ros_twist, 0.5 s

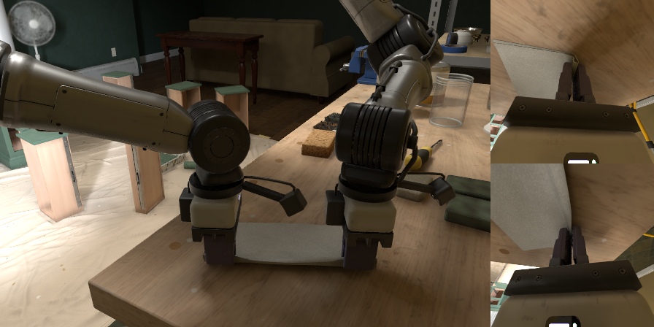R 384 22 904, -1 1 -100, 92 -39 -1, 7. L 456 194 905, 0 0 -100, 92 -39 0, 7. Base. Camera 815 -77 1240, -87 27 -42, 31 95 -2

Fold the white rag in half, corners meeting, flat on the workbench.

right_twist: {linear: {x: 0.000, y: 0.000, z: 0.002}, angular: {x: -0.02, y: 0.00, z: 0.00}}
right_gripper: {position: 0.040}
left_twist: {linear: {x: 0.002, y: 0.000, z: 0.001}, angular: {x: -0.02, y: -0.02, z: 0.02}}
left_gripper: {position: 0.040}
cmd_vel: {linear: {x: 0.000, y: 0.000}, angular: {z: 0.000}}
